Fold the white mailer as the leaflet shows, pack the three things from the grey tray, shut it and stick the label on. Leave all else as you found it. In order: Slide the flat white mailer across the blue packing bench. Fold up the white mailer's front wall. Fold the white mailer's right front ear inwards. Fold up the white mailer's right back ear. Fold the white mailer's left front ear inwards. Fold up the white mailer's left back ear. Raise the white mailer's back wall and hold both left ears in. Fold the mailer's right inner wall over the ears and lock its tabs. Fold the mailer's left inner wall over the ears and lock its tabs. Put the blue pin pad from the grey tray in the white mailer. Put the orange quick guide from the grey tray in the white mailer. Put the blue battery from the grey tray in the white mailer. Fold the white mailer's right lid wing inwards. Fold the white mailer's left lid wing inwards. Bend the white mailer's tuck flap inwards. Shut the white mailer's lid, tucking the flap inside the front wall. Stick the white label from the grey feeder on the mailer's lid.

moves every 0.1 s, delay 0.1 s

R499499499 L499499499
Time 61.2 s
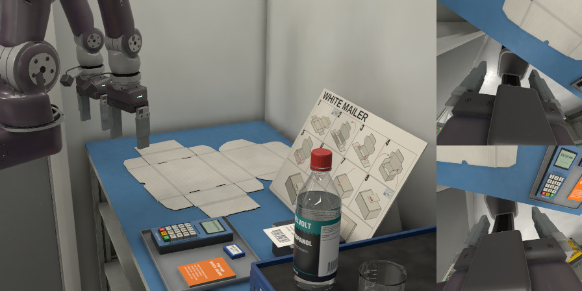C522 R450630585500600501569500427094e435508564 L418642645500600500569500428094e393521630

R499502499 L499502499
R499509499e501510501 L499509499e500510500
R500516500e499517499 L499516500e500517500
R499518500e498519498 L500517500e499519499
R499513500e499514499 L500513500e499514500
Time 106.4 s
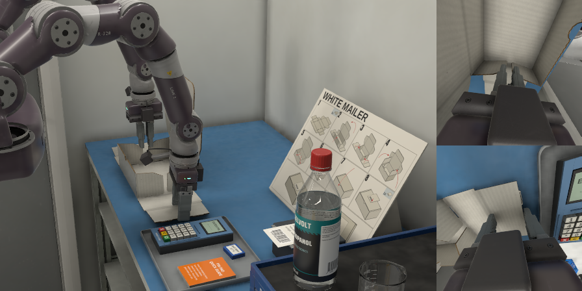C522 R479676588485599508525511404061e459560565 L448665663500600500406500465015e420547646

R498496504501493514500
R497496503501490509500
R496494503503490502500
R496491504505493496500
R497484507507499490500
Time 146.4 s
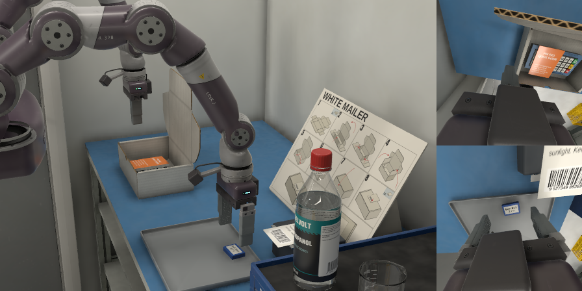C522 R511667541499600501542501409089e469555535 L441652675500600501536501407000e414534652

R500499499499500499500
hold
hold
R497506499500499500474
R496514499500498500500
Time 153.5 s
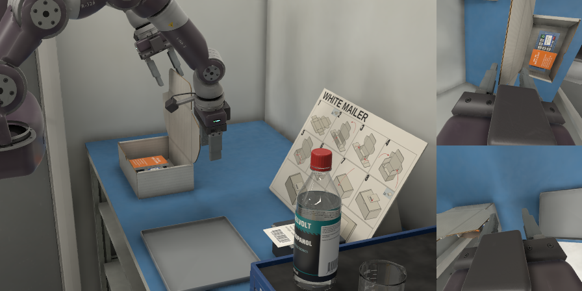C522 R497641597502596526534524409052e453538557 L469617661540591490412534466050e402517638

R501500504500500500500 L491500496496500510460
R502501509 L487506494495500512485
R503503517 L492507496497500509500
R500504521 L496507498498500505500
R493504519500500499500 L498507498
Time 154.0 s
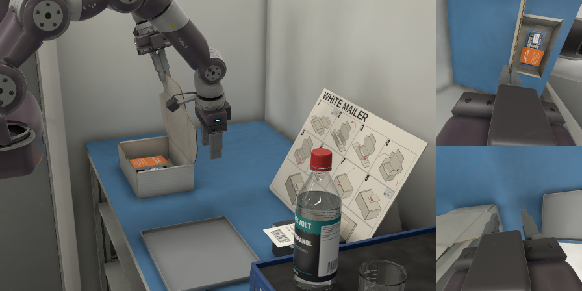C522 R498642602501597526534524409050e453542560 L465616660526596486408519465005e404517639

R486502515500500498500
R481501506500501495500
R478501498500502493500
R476501495499502491500e482481504 Le503505502
R475502496498501489500
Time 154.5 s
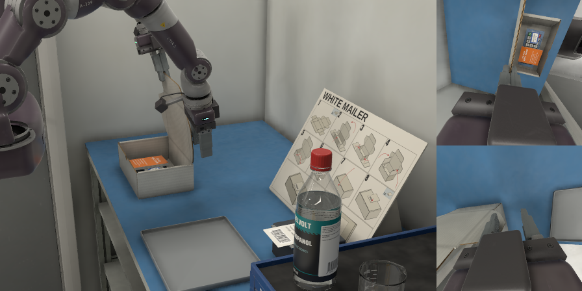C522 R490643606510596526534521408050e446536563 L465616659525596485408518465005e404518639

R476502500496501489500
R477501504495501491500
R478500510495500491500
R479501517495500490500
R481501523495500489500
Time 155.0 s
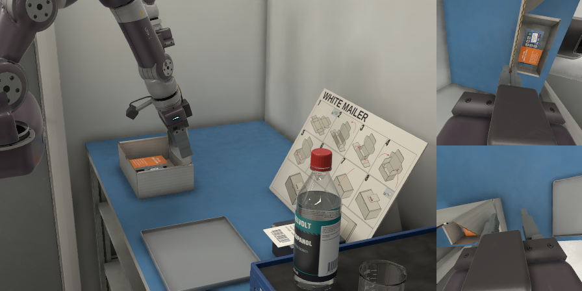C522 R478644608527594518535508407049e434534569 L465616659525596485408518465005e404518639

R487501528497500489500
R494501531499500490500
R501501532501500492500
R506501529503500493500
R508501522503500495500
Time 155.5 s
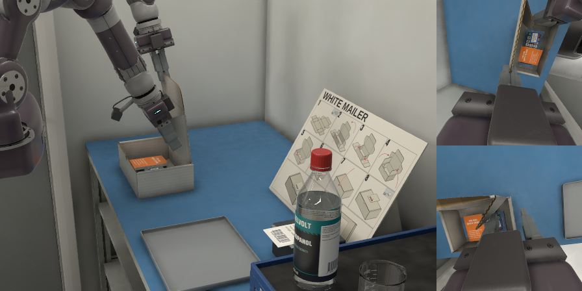C522 R474645623543589515535499406049e426543575 L465616659525596485408519465005e404518639

R507500514502500497500
R504499507
R502499503
hold
R501500500500500499500 L499507499
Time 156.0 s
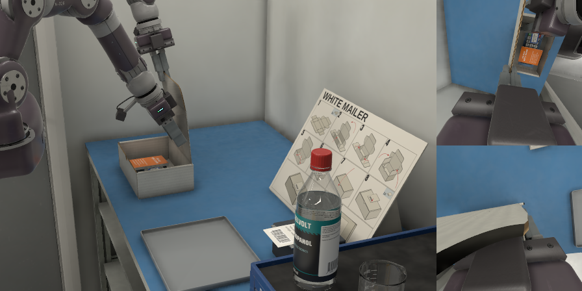C522 R476645628546587517535500406050e426546577 L465616659525596485408519465005e404518639

hold
hold
R500499499 L500507499499500501540
R497498498500500501500 L501506500499500501540
R489494494498498503500 L504504503499499500537
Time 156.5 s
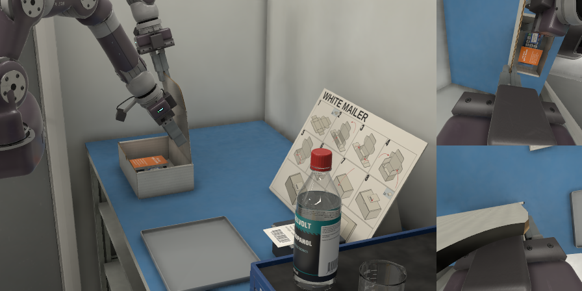C522 R476645628547587517535500406050e425545576 L465617659524596485408518465028e405519639

R480488489497495505500 L504496507499498499500
R474476488494488504500 L497495517499494498500
R473465492491478502500 L489498529499489497500
R481457500487466500500 L482503541499482497500
R491454507485457498500 L479506547498476499500
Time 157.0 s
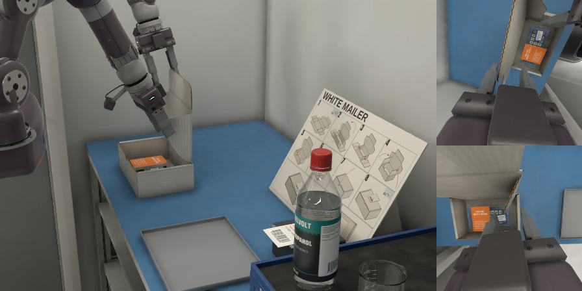C522 R465634625539590518556492418050e421530572 L463617669529595486413519454050e403520645

R499454511484451496500 L479511549495466504500
R505455514483448495500 L481515547493457509500
R515458516484449494500 L484521543491451512500
R523463517485454494500 L489526537490449513500
R529476517488462494500 L497535529489448512500
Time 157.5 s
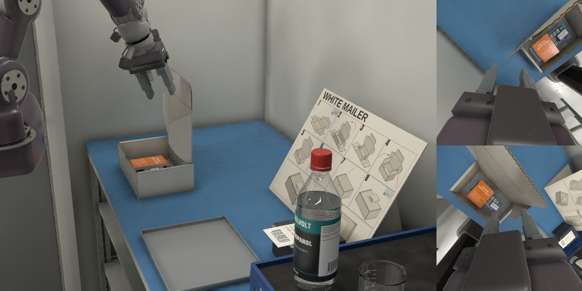C522 R468611632530593521596471495050e423520569 L454625694524597493464502407050e404528658

R531490515492471494500 L503540522489449510500
R523507509496482496500 L505535514492459507500
R512519503498492498500 L503524507495471505500
R504520499 L501511502498485502500
R500514498 L500503499
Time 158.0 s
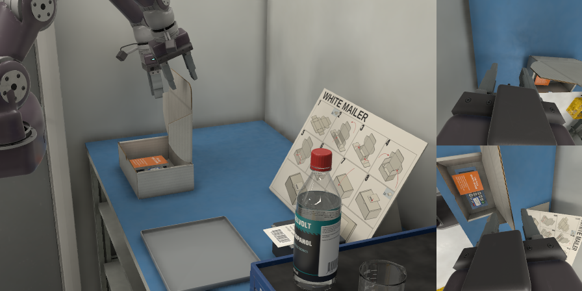C522 R480612638527594521588467533050e430527574 L455642703515599491534487407050e410543666

R499507498 L500499499500499500500
hold
hold
hold
hold
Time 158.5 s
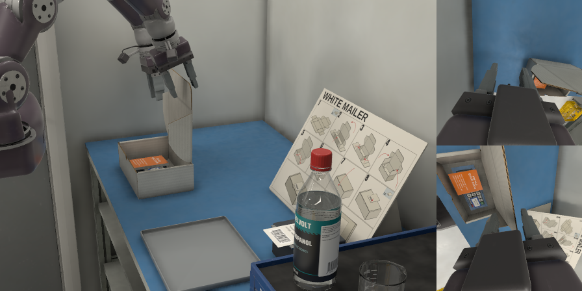C522 R480615638528594521588466533050e430528574 L455642703515599491536486408050e410543666

hold
L499498498
R499499498
hold
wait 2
R497499497499499502460
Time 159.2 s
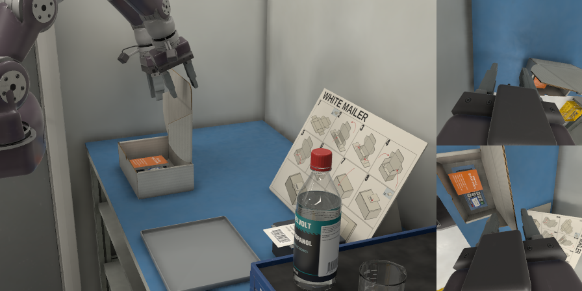C522 R480615637528594521588466533050e430528574 L455642703515599491536486408050e410543666

R493499495498499506460 L500499498
R490500493496500509460 L503500496
R488503491495500511479 L508501493499500499500
R492505494497499509500 L513503488497500498500
R496503496499499505500 L514504483496500498500
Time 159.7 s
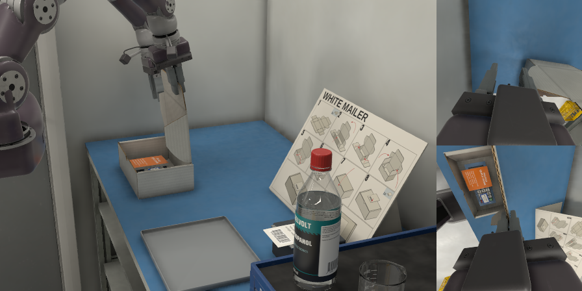C522 R476615635515598516592480535006e432528575 L458643700516598489536484408050e412544665

L508503479497500497500
R498503497 L499502478498500496500
L490502482500499494500
L483502486501498492500
L480502487502498490500
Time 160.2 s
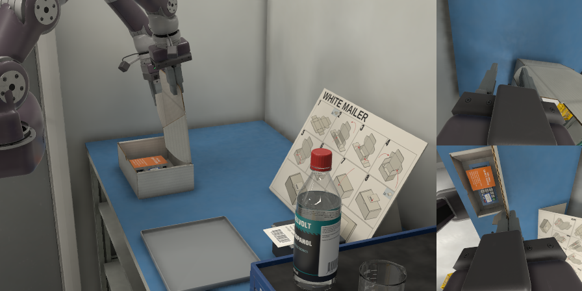C522 R475615635513598516592482536006e432528574 L457645691525596488535479409050e410540662

L480502484503498490500
L481502480504498491500
L485502476505499491500e487489487
L492502471506499492500
L499502468506499493500
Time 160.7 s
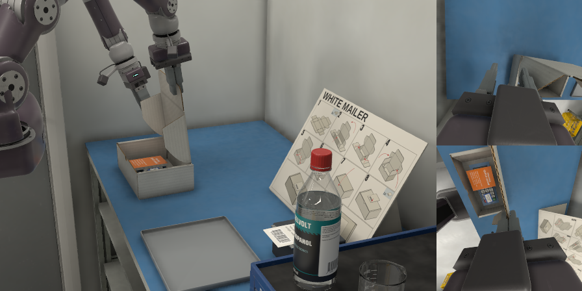C522 R475615635513598516592482536006e432529574 L449646681540591496535481408050e402534656

L507502467506499494500
L514502469506499495500
L520502474505499495500
L523500479504500495500
L521499486502500496500
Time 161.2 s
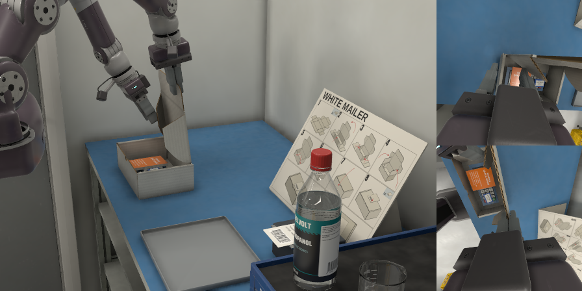C522 R475615635513598516592482536006e432529575 L455648667548587506536487408049e400538641

L517498491501500496500
L510499496
L505498498
hold
hold
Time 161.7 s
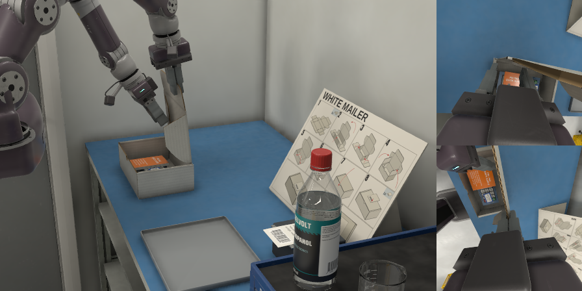C522 R475615635513598516592482535006e432529575 L460648665551586507535486407050e400539639

hold
L499498500500500500460
L496498499500500501460
L487496497499502503460
L476494496498506506489
L467492495499516507500
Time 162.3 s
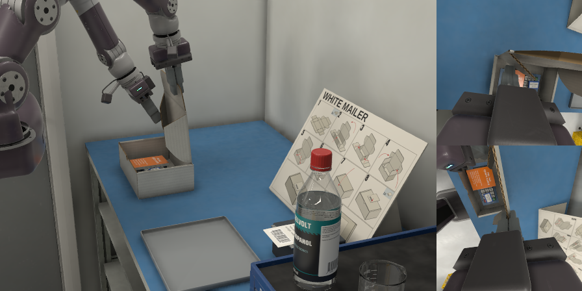C522 R475615635513598516592482535006e432529575 L455646665547588504532487406000e400536640

L463493495499525507500
R498503497501499496500 L469499498501533506500
R496504496503499491500 L478505501503539504500
R494506494506500483500 L486510504504541502500
R491507493508500476500 L490512506504539501500
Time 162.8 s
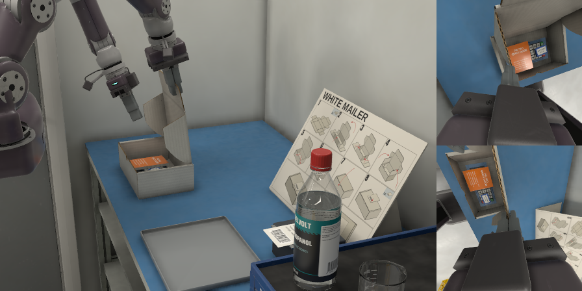C522 R474615634526594521589468533006e428525572 L442647665536591481475490404000e399533651

R490508494508499474500 L493512506504537500500
R492509495508499476500e485504498 L496511505504535499500e511514516
R497511497509499475500 L500511504504536498500
R501512500510499472500 L504512504504538497500
R505513501511499470500 L505511503503534497500
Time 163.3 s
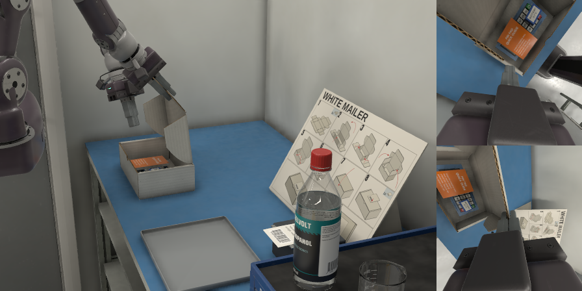C522 R472618633565567535563426524006e416529569 L441653668521592467419497441000e404541659

R508512502512499470500 L504508502502526497500
R506510502510499474500 L503504501501516498500
R504508501508499481500
R502504500505499489500
R500503499502499495500
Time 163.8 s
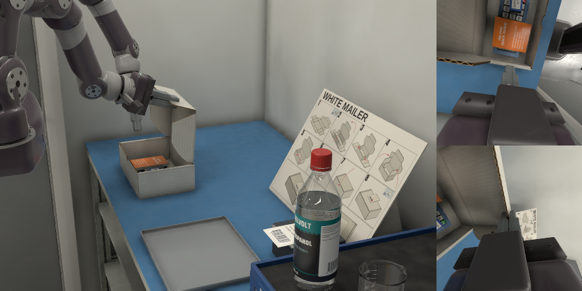C522 R475622634585531543530405511006e413547572 L442656669514592464407500464000e407546660

R499501499
hold
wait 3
L500500500
hold
hold
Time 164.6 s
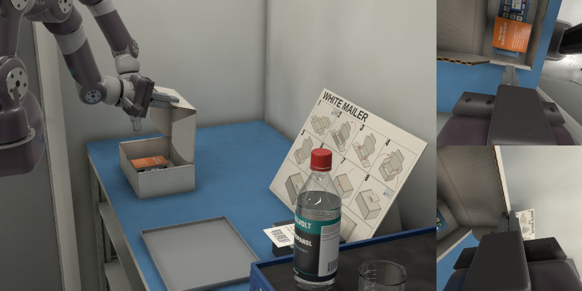C522 R475622634585530544528405511006e413548573 L442656669514592464407500464000e407546660

hold
R499501499500500500540 L500505500
R499501499500500501540 L499511501
R500501500499501503540 L499516501
R500502502496502507540 L499517500
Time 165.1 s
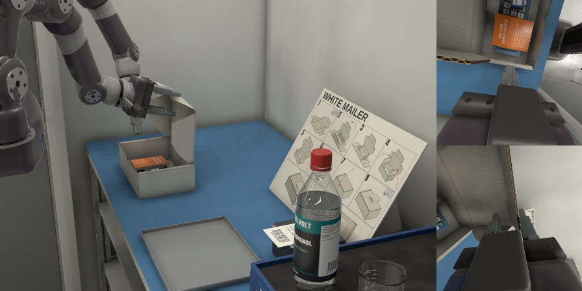C522 R475622634585532543530405511051e413547573 L442660670514592464407500464000e408549662

R500505503492504514540 L500514500500500500500
R500506505488505522514 L500509499
R497508507486505527500 L500507499
R494510508486505529500 L500508500
R490513509486503530500
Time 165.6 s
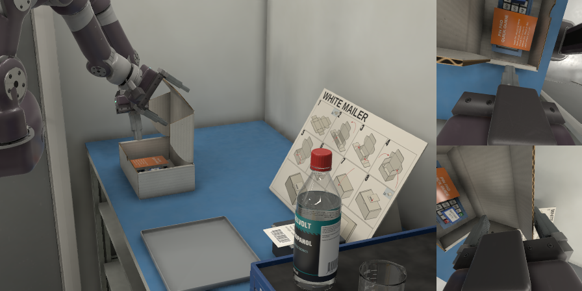C522 R474626637568569526564427525094e417538578 L442663670515592463407500464000e409553663

R486513509488501529500
R480511507491500525500
R474509504493500519500
R468508500495500513500
R464507497496500510500
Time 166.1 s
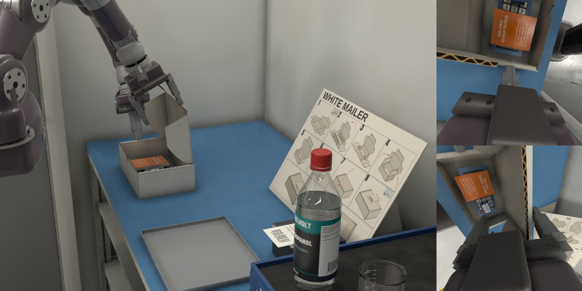C522 R462632641536592514586462533094e421535584 L442663670515591462407500464000e409553663

R462508492496500511500
R463511489494500515500
R467514487492500522500
R471515489492500527500
R481515492495499528500
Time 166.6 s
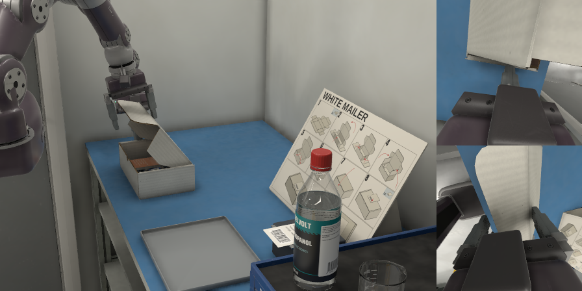C522 R444638636506600504593493535094e421536585 L442663670515591462407500464000e409553663

R491515496498499525500
R499513499499499516500
R504510501500500508500
R504506500500500503500
hold
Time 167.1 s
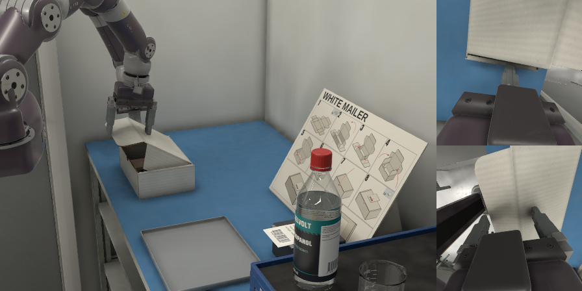C522 R442643635481598502592517537094e429543587 L442663670515591462407500464000e409553663

hold
hold
R502502500500500494476
R503504501500501487500 L500509500
R505506502502501478500 L500510500
R507508503504501472500
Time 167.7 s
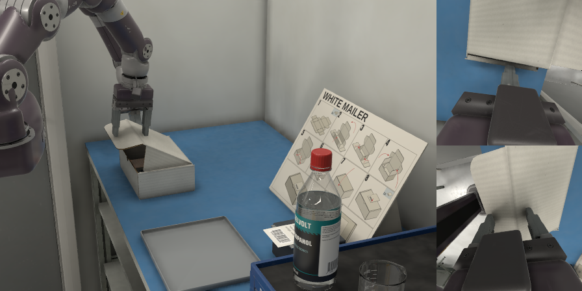C522 R443644635494600502593505536070e424541587 L442663670515591462407500464000e409553663

R511510506506500474500
R514512509507500481500
R516513509505500489500
R515513508
R512514506502500495500
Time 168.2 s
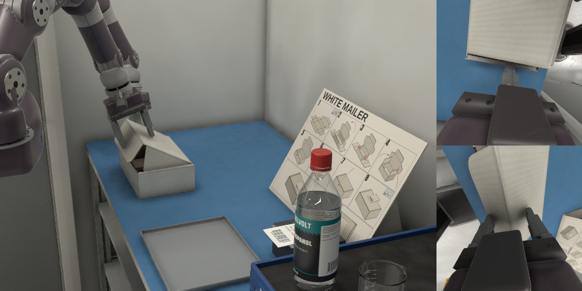C522 R450651638527596510589471534070e419544590 L442663670515591462407500464000e409553663

R507514504503500493500
R503511502503500492500
R501507501503500493500
R501504502
R501502502501500498500
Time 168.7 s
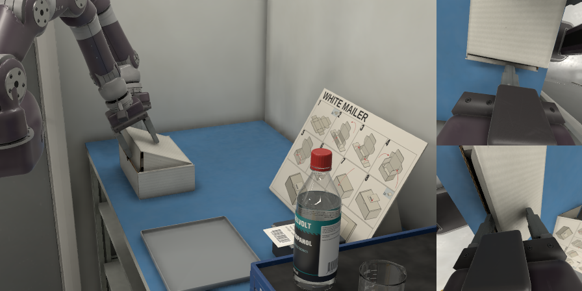C522 R451655638537592514586461533070e417548590 L442663670515591462407500464000e409553663

hold
hold
R499499500
R496499499
R490500497
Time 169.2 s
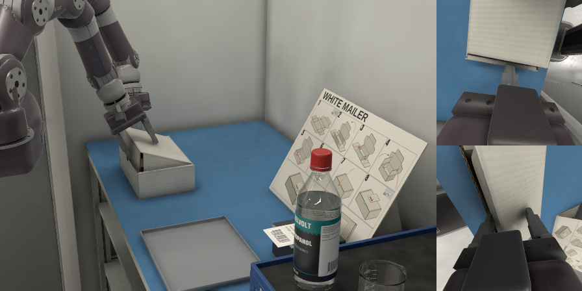C522 R450655638538591514585460533070e416548590 L442663670515591462407500464000e409553663

R485501494
R482505492500500501500
R481510492499500503500
R483514493498500504500
R486515494498500504500
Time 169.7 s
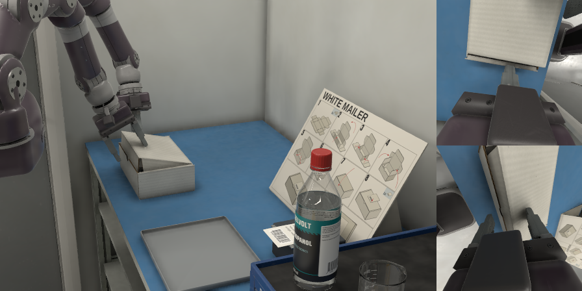C522 R442658635536592514586461533070e412548590 L442663670515591462407500464000e409553663

R490514496498500503500
R495512498499500503500
R499509499
R500506500
hold
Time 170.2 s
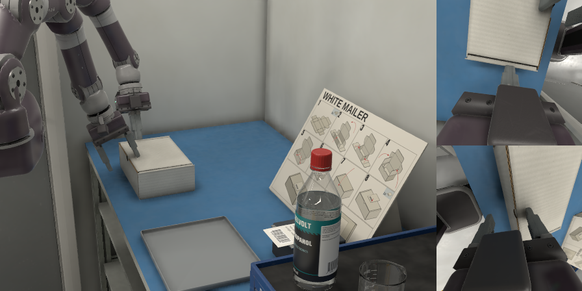C522 R438664634532594513588465533070e411551591 L442663670515591462407500464000e409553663

R501501500
hold
hold
R501494500 L499506501
R502487499 L499501502503498502500
R505475494500500498500 L501492502504490505500
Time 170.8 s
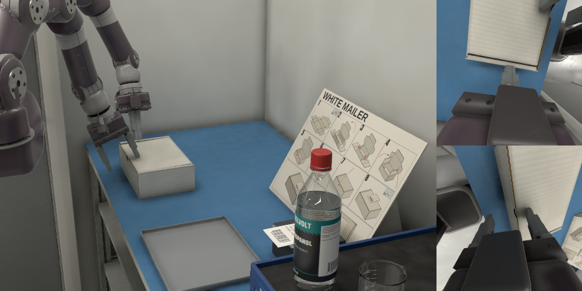C522 R438662633532594512588466534070e411549590 L442663670514592462407499463000e408553663

R508465487501500496500 L504482501506481508500
R512459478502500495500 L507475498507471512500
R515458474503500494500 L508474495508464514500
R514466477502500495500 L511478495508460514500
R510477484501500496500 L513483496507458513500
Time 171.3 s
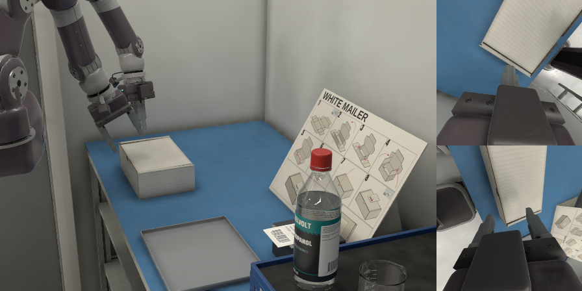C522 R445642623540590516584457532070e411533578 L447652670509598483446490416000e410540654

R505489492 L515490496506457511500
L516495495506456509500
L516497494506456507500
L515496494506457506500
L512497494505465504500
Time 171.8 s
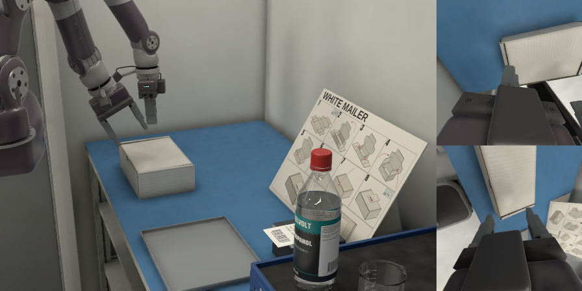C522 R446640622541590516584456532070e411531576 L454650668503600497514496401000e417537646

L508498495504476503500
L504499497502487502500
L501499499
hold
hold
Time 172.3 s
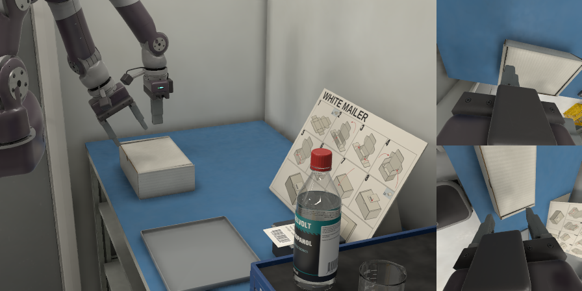C522 R446640622541590516584456532070e411531576 L457649667500600500536501407000e419538644

B499500500
B491500500
B480500500
B472500500
B476500501
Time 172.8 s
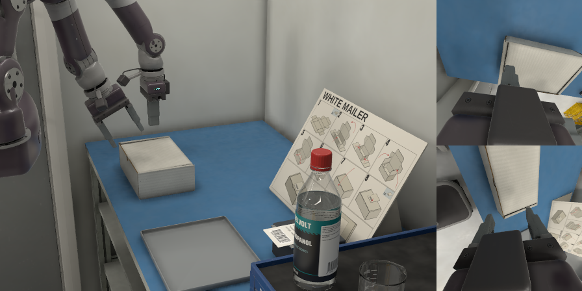C522 R438640619542590516584456532070e404531573 L449649664500600500536501407000e412537642

hold
R504501500
hold
hold
hold
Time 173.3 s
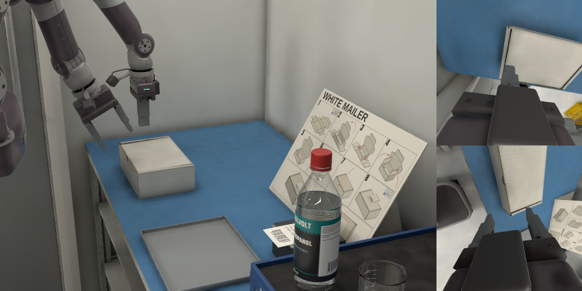C522 R438641619541590516584456533070e402531572 L449650664499600500536501407000e410538641

hold
hold
hold
hold
hold
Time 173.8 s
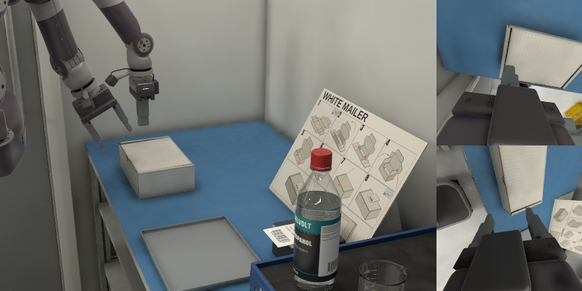C522 R437640619541590516584456533070e402531572 L448649664500600500536501407000e410538641

R501501497500500501500
R506504493500499503500
R515509489499498505500
R523514485500498507500
R530518481502498509500e532507493 L500499499
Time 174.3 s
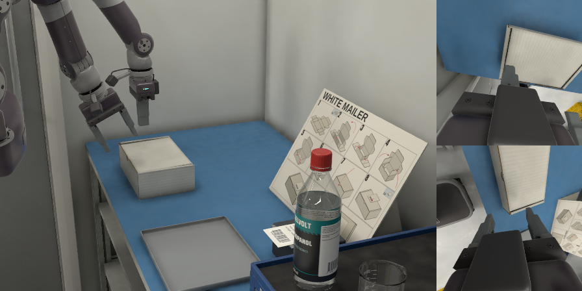C522 R443644615535592516586462535070e409532572 L448649664500600500536501407000e410538641

R536518476504497510500e539508487
R542516472507496508500e543510481
R548514468511497505500e546511475
R555512463513498501500
R562507456515499496500e546513460
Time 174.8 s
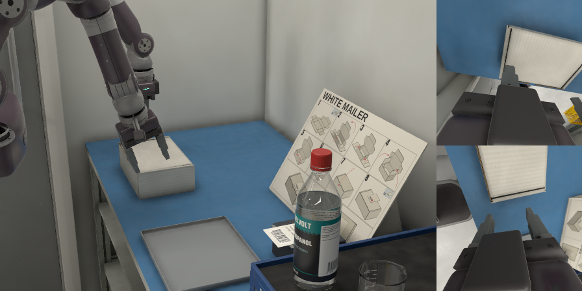C522 R467653600523592531588467534070e431538562 L448649664500600500536501407000e410537641

R565503447515501490500e544513454 Le500501500
R568498438514503484500e539514449
R567494429510506479500e532515445
R560492421506508477500e525514444
R551490416501509475500e519512446 Le500500501
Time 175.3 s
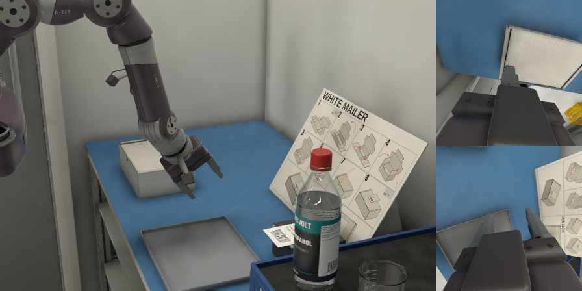C522 R501652567548574547576438520070e450544535 L448649664500600500536501407000e410537641

R541489416497510476500e513512450
R531490421495511479500e508511456 Le501502500
R521490431494510482500e503510463
R513492446493509486500e501507473 Le500502500
R507494463495506491500
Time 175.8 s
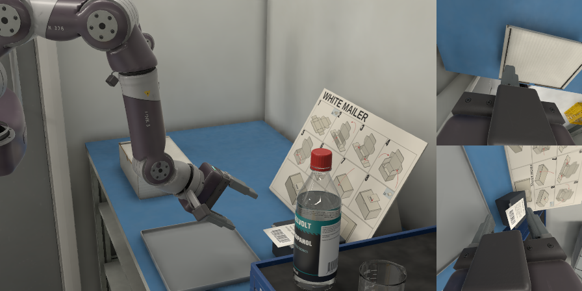C522 R516647528578555531553417516070e454549512 L448649663500600501536501407000e409538641

R502497482497503496500
R500499495
hold
hold
hold
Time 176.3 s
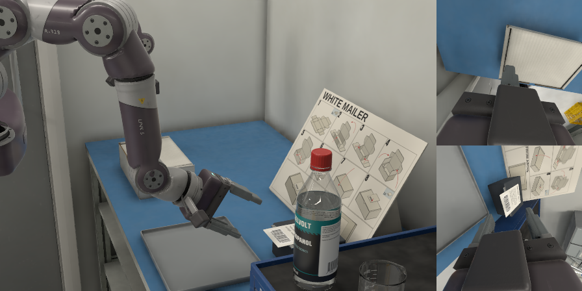C522 R517647523580553527551415517070e454549510 L448649663500600501536501407000e409538641

hold
hold
R498499502
hold
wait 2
R502504501501500497466 Le498503499
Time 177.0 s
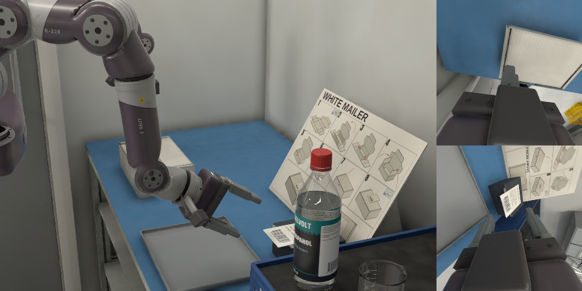C522 R516647524580553527551415517070e454549510 L448649663500600501536501407000e409538641

R506509501502500494500
R512516502503499490500
R516520503504499488500
R516522504504499489500
R516517504504499490500
